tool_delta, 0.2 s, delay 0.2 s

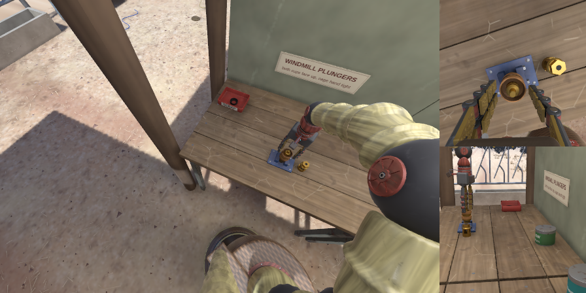R 326 719 352, 0 100 -1, 76 0 -65, 60. Base. Camera 1715, 0 88 47, 100 0 0

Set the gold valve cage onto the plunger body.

R509532459500501461500 B500500500
